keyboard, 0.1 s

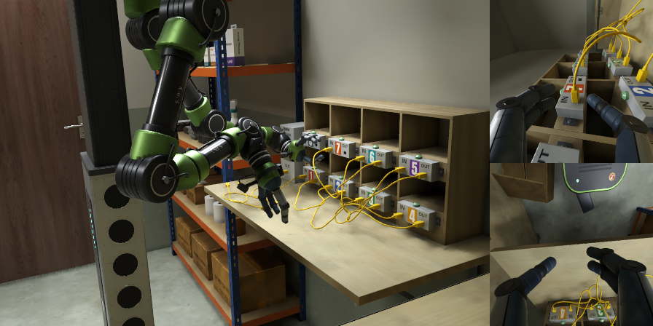R 72 414 1113, 24 96 11, -42 0 91, 46, tips 0 -31 145, 12 31 147, -12 32 146. L 258 341 1593, 60 -21 -77, 24 97 -7, 46, tips 0 32 145, 12 -31 146, -12 -31 147. Base. Camera 1402, -1 23 97, 100 5 0

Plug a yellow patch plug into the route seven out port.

L> a7 r10 s2 i1
